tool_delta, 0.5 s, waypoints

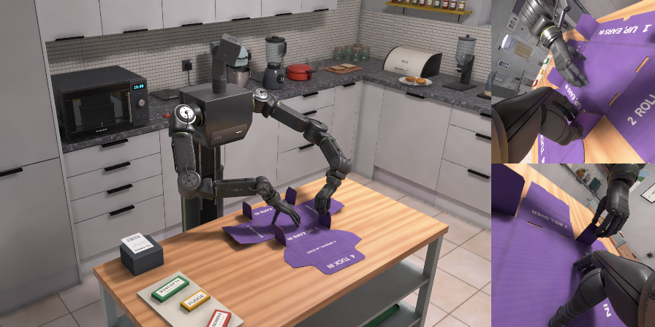R 179 1094 1763, 2 100 0, 100 -2 -7, 81, tips 13 -11 103, 18 89 104, 4 90 105, -10 90 102, -24 88 86. L 338 1043 1772, 14 97 -20, 86 -2 50, 16, tips 13 -26 103, 17 -55 105, 3 -56 105, -11 -57 102, -23 -59 92. Base. Camera 1107, 1 42 91, 100 -1 0

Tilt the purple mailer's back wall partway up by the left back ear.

R501498510505501499500t500501500i500500500m502496502r499500500l500500500 L499501503500500500494t500499501i500504501m500507501r500507500l500508500 B500500500
